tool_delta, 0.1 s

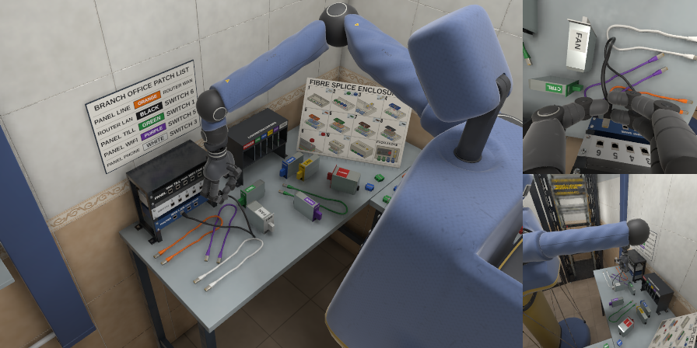R -120 1065 1065, 5 100 0, -64 3 -77, 0, tips 0 -13 158, 15 6 160, -15 12 160. Base. Camera 1205, 0 67 74, 100 -1 0

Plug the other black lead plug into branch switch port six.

R477497507502500506500t500514492i500488493m500488494 B500500500
